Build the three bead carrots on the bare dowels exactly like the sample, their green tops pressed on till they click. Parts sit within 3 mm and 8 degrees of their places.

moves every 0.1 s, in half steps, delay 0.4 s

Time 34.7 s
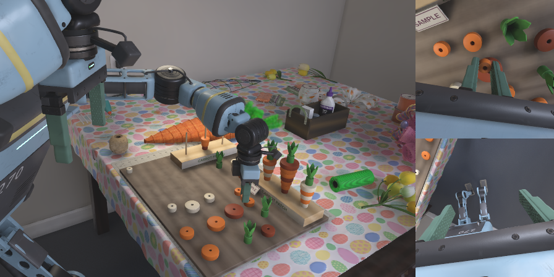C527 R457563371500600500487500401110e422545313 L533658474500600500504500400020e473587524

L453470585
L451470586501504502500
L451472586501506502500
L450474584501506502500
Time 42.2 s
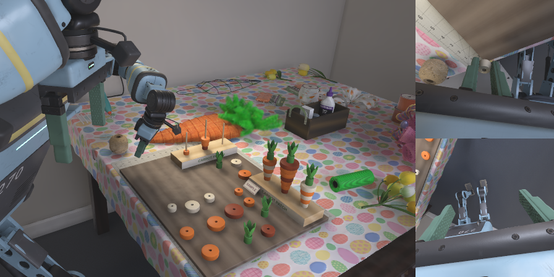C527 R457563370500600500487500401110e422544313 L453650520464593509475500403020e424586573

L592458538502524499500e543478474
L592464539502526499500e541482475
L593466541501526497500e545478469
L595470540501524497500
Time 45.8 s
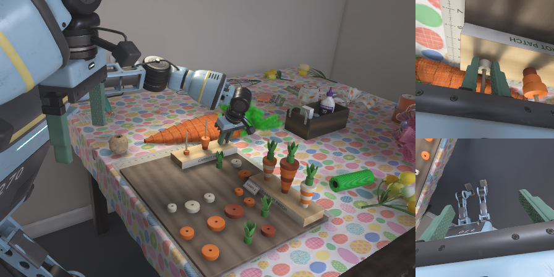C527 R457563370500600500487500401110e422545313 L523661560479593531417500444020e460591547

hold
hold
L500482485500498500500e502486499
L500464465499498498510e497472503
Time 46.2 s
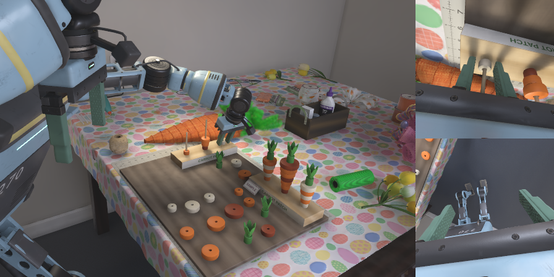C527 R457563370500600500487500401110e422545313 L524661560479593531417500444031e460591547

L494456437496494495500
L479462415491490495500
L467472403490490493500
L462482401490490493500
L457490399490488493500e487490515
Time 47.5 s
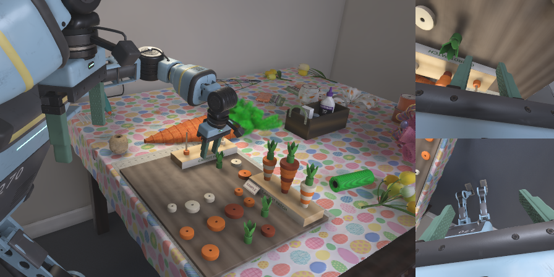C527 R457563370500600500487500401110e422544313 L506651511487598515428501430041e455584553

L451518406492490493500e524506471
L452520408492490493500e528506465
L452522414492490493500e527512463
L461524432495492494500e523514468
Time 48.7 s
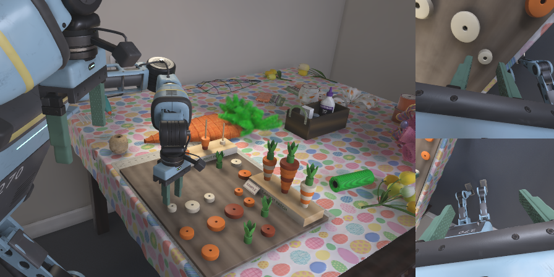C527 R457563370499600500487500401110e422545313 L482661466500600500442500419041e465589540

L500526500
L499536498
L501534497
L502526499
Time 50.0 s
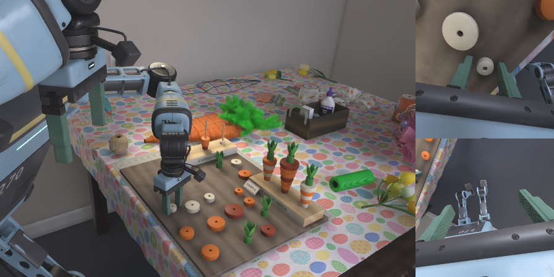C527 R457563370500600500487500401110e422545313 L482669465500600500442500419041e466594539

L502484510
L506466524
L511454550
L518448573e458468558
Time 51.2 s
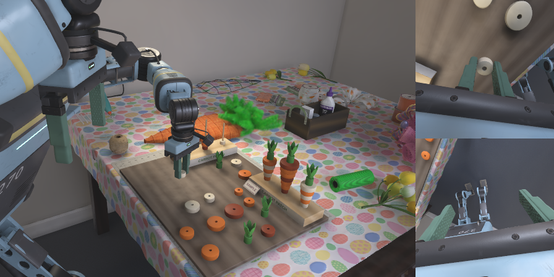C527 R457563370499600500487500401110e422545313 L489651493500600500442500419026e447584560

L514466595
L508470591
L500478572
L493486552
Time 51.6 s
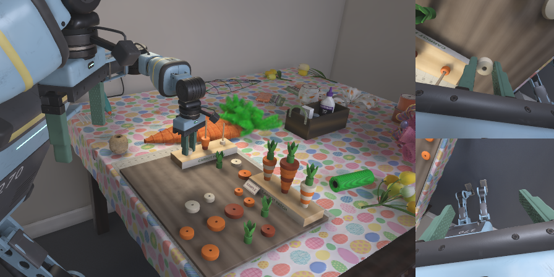C527 R457563370500600500487500401110e422545313 L493643514500600500442500419026e435583568

L494494527
hold
L500500500
hold
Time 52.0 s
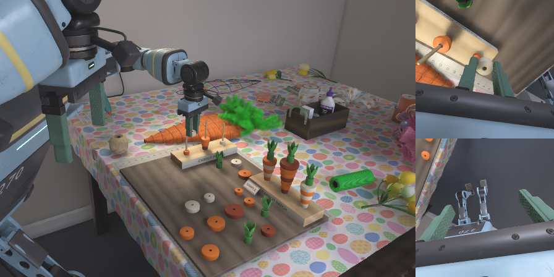C527 R457563371500600500487500401110e422545313 L494637532500600500442500419026e427584572

L498500501
L492502506
L483504510499500498500
L481504511
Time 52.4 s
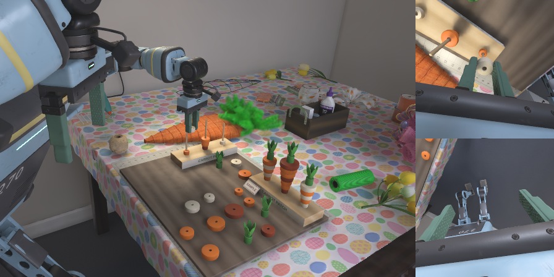C527 R457563370500600500487500401110e422545313 L493637534499600501442500419026e426584573

L485506511
L492510506
L498514501
L500518500
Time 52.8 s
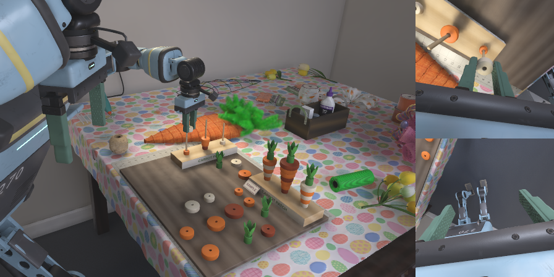C527 R457563370500600500487500401110e422545313 L490637536500600500442500419026e422585574

L500524500
L501538502
L501554502
L500566500
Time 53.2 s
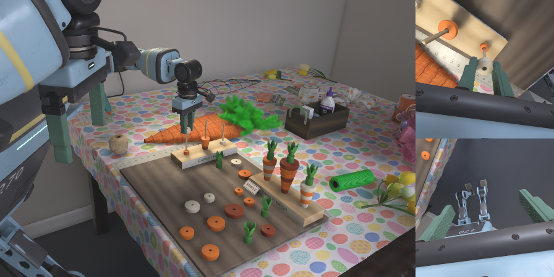C527 R457563370500600500487500401110e422545313 L489640537500600500442500419026e421585574

L500566500
L500544500
L500518500500500500511
L500504500
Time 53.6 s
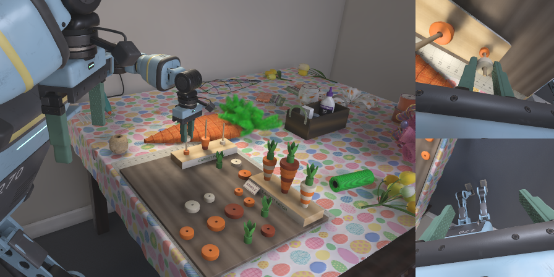C527 R457563370500600500487500401110e422545313 L489651537500600500442500419026e422587574

hold
hold
hold
L500500500
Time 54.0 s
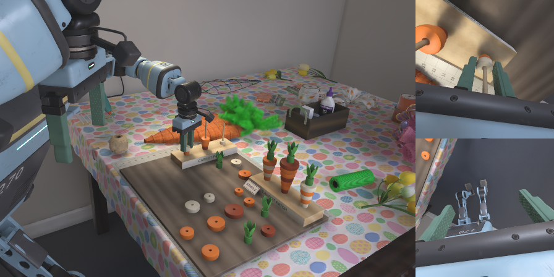C527 R457563370500600500487500401110e422545313 L489658537500600500442500419037e422588574

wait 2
L513492485
L528484470500500500504e538486487
L548484450e560486473
L563488434
L569498425
L571500424
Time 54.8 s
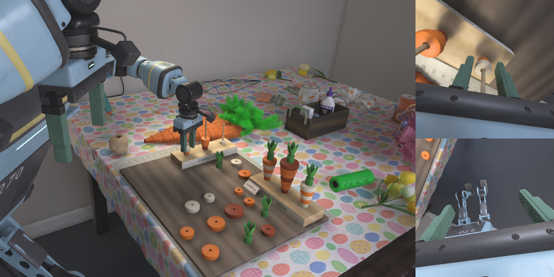C527 R457563371500600500487500401110e422545313 L492656534500600500442500419037e426587573

L570502422
L567504426e574496436
L569506425e573500428
L570508427e567504424
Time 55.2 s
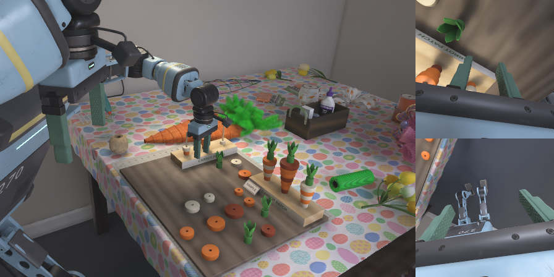C527 R457563370499600500487500401110e422544313 L507655518500600500442500419041e444586562

L567514426e560510420
L564518432e553512419
L550518447
L535518465
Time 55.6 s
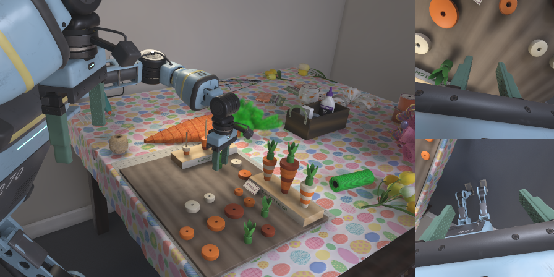C527 R457563370500600500487500401110e422544313 L522656502500600500442500419041e461586547

L517512484
hold
L500500500
hold
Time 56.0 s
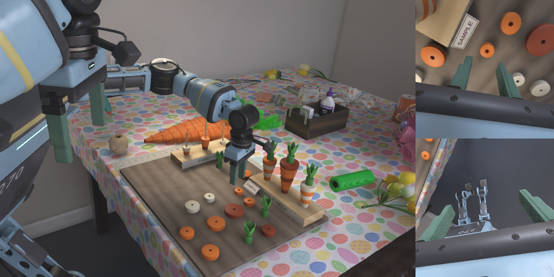C527 R457563370500600500487500401110e422544313 L533660490500600500442500419041e470589532

L500502500
L500516500
L498532501
L499536503
L501532502
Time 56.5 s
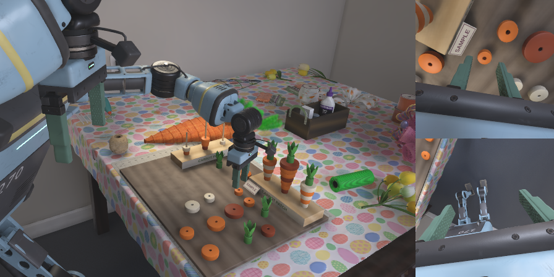C527 R457563370500600500487500401110e422544313 L534660489500600500442500419041e470590531

L500522500
L500512500
hold
hold
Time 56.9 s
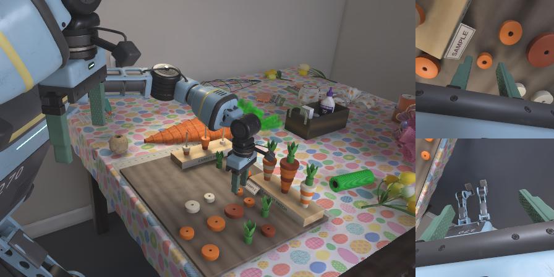C527 R457563370500600500487500401110e422544313 L534667489500600500442500419041e470593530

L499500498500500500476
hold
L500500500
hold
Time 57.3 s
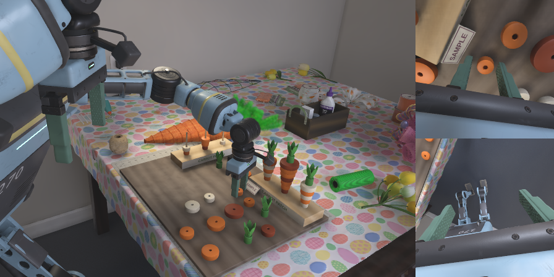C527 R457563370500600500487500401110e422544313 L534669489500600500442500419041e470594530

L501498502
L500484511
L500466524
L498454549e485472535
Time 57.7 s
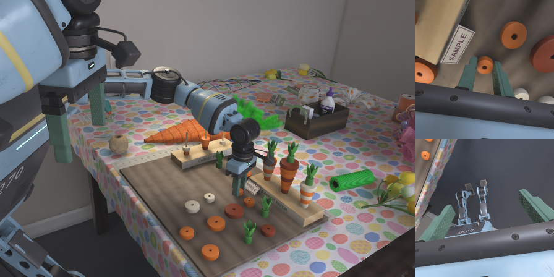C527 R457563370500600500487500401110e422544313 L534669489500600500442500419026e470594530

L497450571e479470545
L497450587e472476550
L499452590e470480546
L497456591e472480541
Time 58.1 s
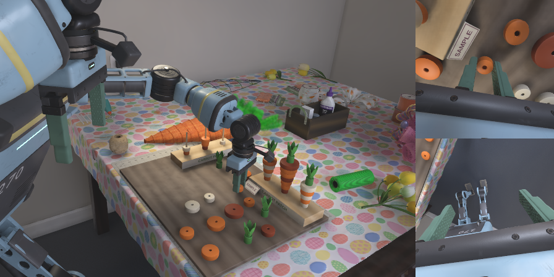C527 R457563370500600500487500401110e422545313 L534664493500600500441500419026e469591534

L495458592
L494462593
L494462595
L494464595
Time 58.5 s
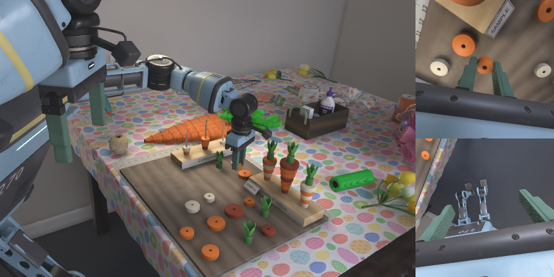C527 R457563371500600500487500401110e422544313 L533653512500600500442500419026e462586544

L492466594
L489468593500502500500e479488522
L485472588e477488521
L481478570500500500500e479492521
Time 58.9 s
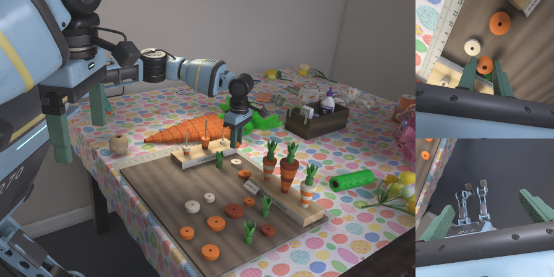C527 R457563370500600500487500401110e422545313 L532645533500600500442500419026e456584552

L483488549e483496516
L489496525e489496509
Le499500503
L500500500
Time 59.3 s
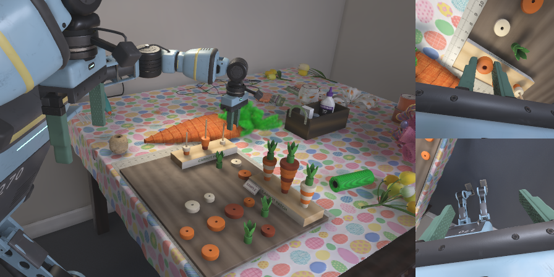C527 R457563370500600500487500401110e422544313 L529638552500600500441500419026e451581557

hold
hold
L492502506
L483504510
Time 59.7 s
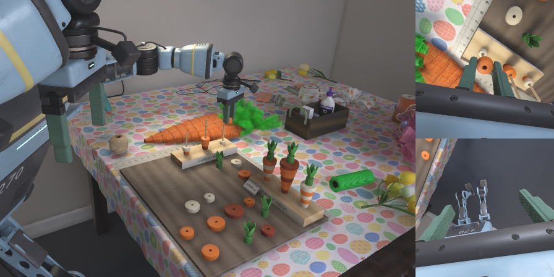C527 R457563370499600500487500401110e422545313 L527637557500600500441500419026e450582558

L482504513
L485506511
L492510506
L496514502
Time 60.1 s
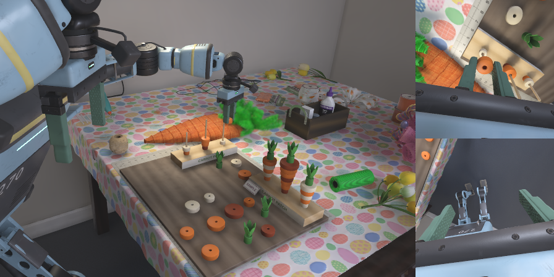C527 R457563370500600500487500401110e422545313 L526637558500600500441500419026e448582559

L498518501
L500524500
L500538500
L500554500
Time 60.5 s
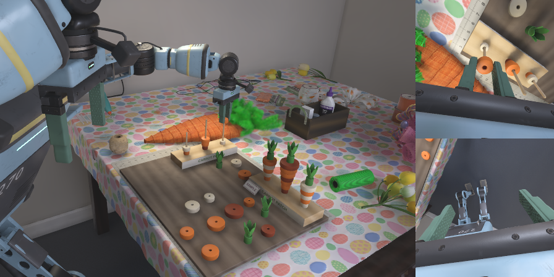C527 R457563370500600500487500401110e422545313 L523639560500600500441500419026e446583561

L501564502
L501566502e506516495
L501546502
L501520502500498500511
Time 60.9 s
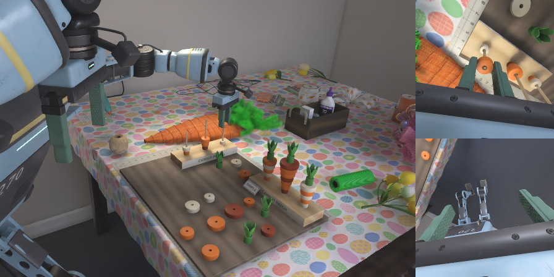C527 R457563370500600500487500401110e422545313 L523646560500600500441500419026e446586561

hold
hold
hold
hold
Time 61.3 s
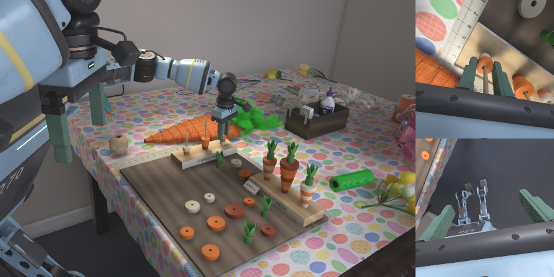C527 R457563370500600500487500401110e422545313 L523657560500600500441500419028e447588560

hold
L504484485
L507470466502498499510
L513468437502492499500
L516474414500486500500
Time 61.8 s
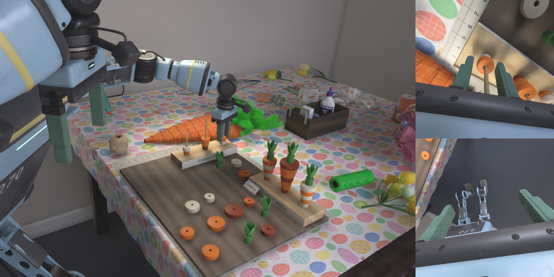C527 R457563370500600500487500401110e422545313 L523658560499600500442499419037e447588560

L521480401498482501500
L520488399500482500500e534486467
L520494399500482500500
L522496398500480500500
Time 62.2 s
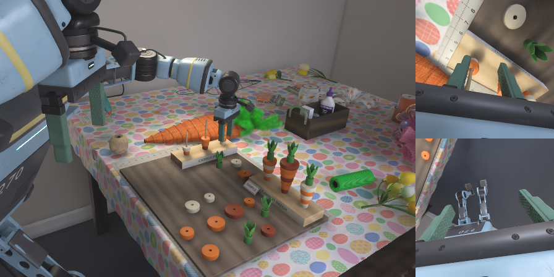C527 R457563370500600500487500401110e422545313 L526651547500600500446500416047e450586558

L519502397499480503500
L522502398498482501500
L523506400500482500500e542500442
L522508398500482500500e543498435
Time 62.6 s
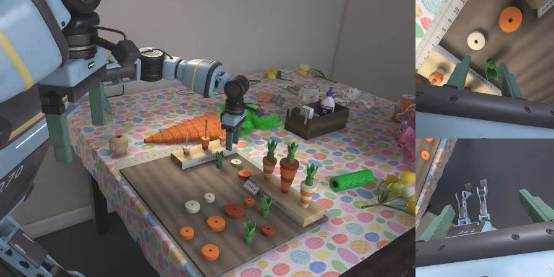C527 R457563370499600500487500401110e422544313 L531649525500600501459501409047e458585550

L520512399500482500500
L521516401500482500500
L520524403500482500500
L518530409500482500500
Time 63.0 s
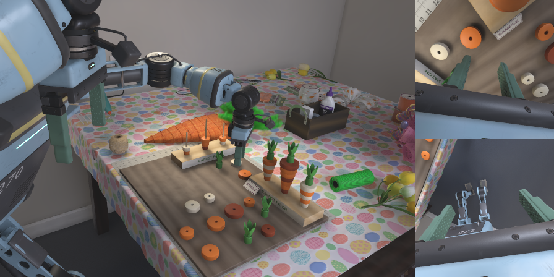C527 R457563370499600500487500401110e422544313 L535651502499600500473500404047e467585537

L514534434499488498500
L509534461499494498500
L503520483
L500506496500498500500
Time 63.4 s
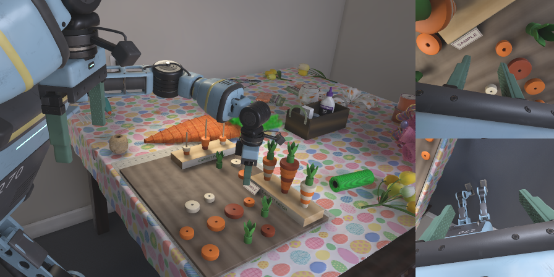C527 R457563370500600500487500401110e422544313 L540656481499600501486500401047e474589520

hold
L500500500
L500504500e500494500
L501518502
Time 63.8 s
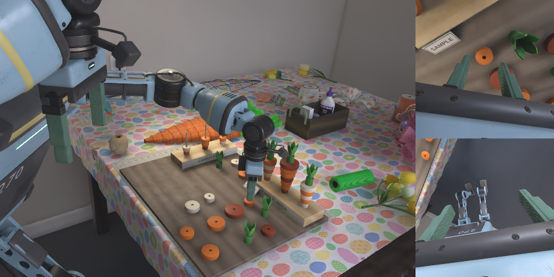C527 R457563370500600500487500401110e422544313 L541660476500600500490500401047e476592515

L503532501
L501536502
L500530500
L500522500
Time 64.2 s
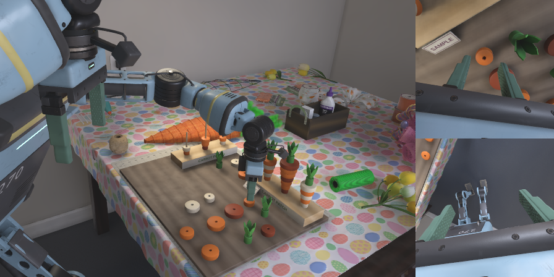C527 R457563370500600500487500401110e422545313 L541662476500600500490500401047e476591515

L500512500
hold
hold
L500500500500500500476
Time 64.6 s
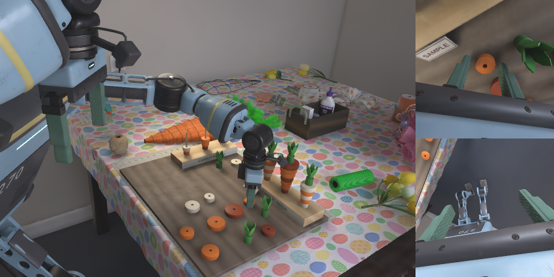C527 R457563370500600500487500401110e422544313 L541668476500600500490500401047e476595514

hold
hold
hold
L498498501
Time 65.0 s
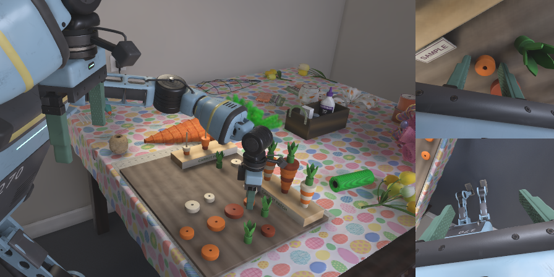C527 R457563370500600500487500401110e422544313 L541669476500600500490500401043e476596514

L492484510
L485466524
L469452549
L455446571e469462593
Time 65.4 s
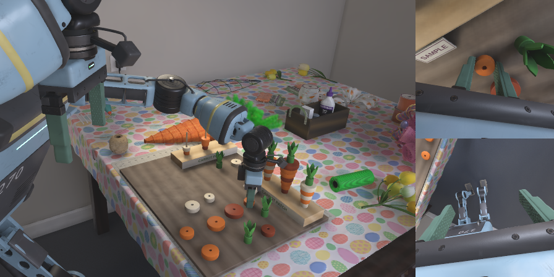C527 R457563370500600500487500401110e422544313 L541669476500600500490500401032e476595514

L447448581e456462601
L443454583e449468596
L441458584e444474589
L441460584e440482582
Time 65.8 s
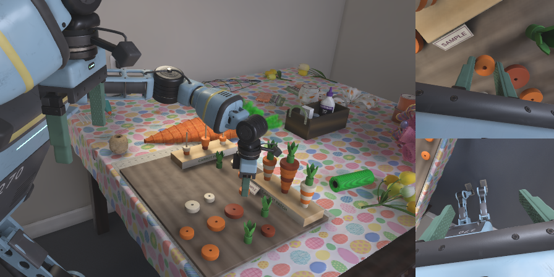C527 R457563370499600500487500401110e422545313 L535659486500600500490500401032e471589529

L439462584e434486578
L439464584e428488574
L438466585e427490566
L439466583
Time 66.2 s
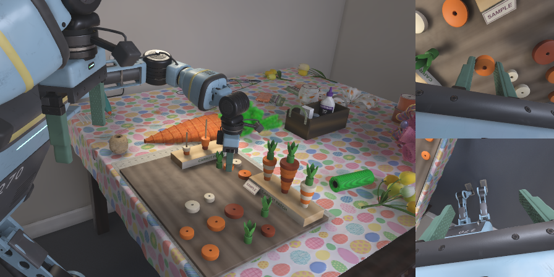C527 R457563370500600500487500401110e422545313 L522650504500600500490500400032e459583549

L437468579500502500500
L435474575
L443478559
L456488538
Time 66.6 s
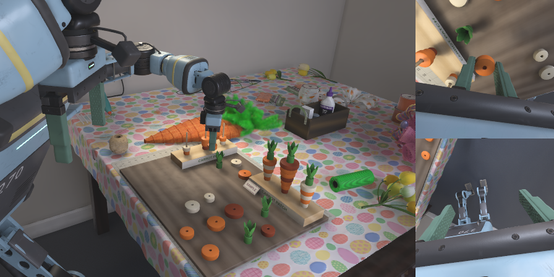C527 R457563371500600500487500401110e422544313 L509642523500600500490500400032e442581564

L475494518
hold
hold
hold
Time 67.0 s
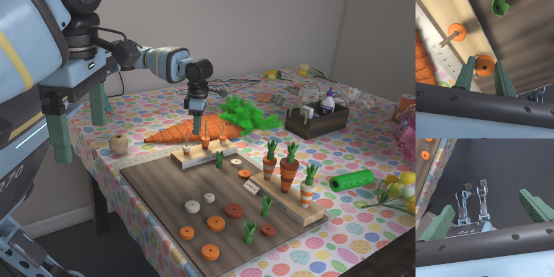C527 R457563371500600500487500401110e422544313 L496637535500600500489500401032e427583572

L487500501
L476502504500498500500
L474504505
L479506503
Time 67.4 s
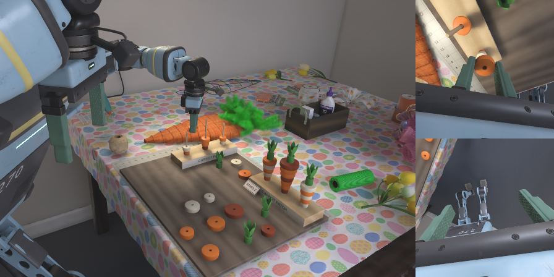C527 R457563370500600500487500401110e422544313 L495637536500600500489500401032e426583572

L487510501
L496514500
L500518500
L500522500
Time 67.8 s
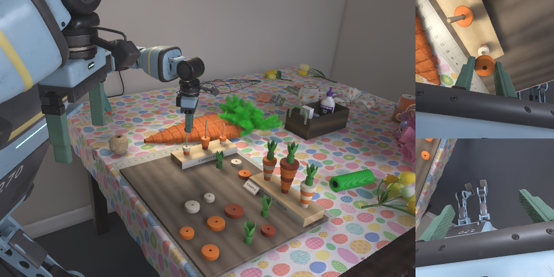C527 R457563370500600500487500401110e422544313 L490638537500600500490500400032e422584574

L501530502
L501540502
L502548499
L500550500
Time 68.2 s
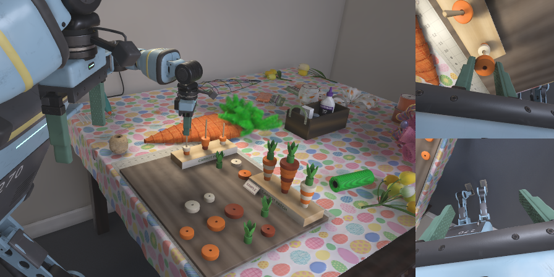C527 R457563370500600500487500401110e422544313 L489641537500600500490500400032e421585574

L500534500
L502516499500500500511
hold
hold
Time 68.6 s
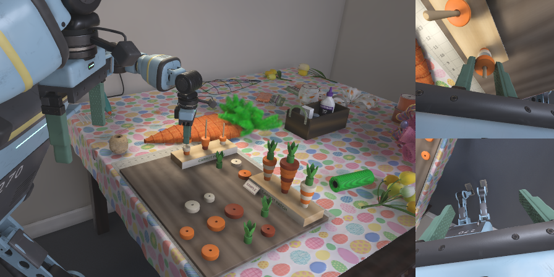C527 R457563370500600500487500401110e422544313 L489651537500600500490500401032e422586574

hold
hold
hold
L511482495
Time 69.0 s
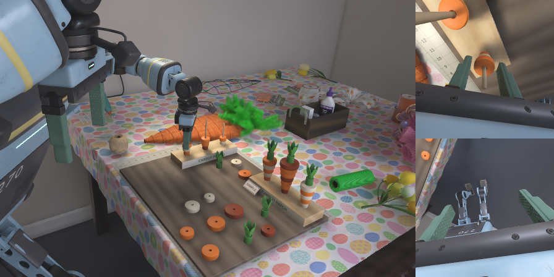C527 R457563370500600500487500401110e422544313 L490653537500600500490500401043e422587574

L523464483500500500504
L538458457
Re498500501 L543466430e566480470
L544482412e573476463
L538498404
L532512400
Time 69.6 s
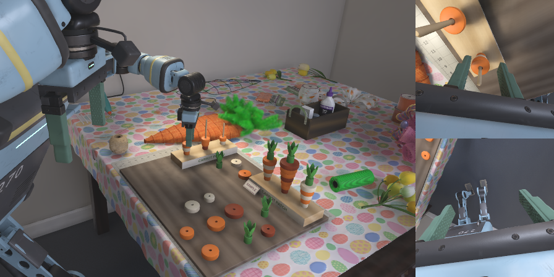C527 R457563371500600500487500401110e422544313 L494647532500600500490500401047e428585572

L527522400
L524528402
L522534402
L521538405e559506436
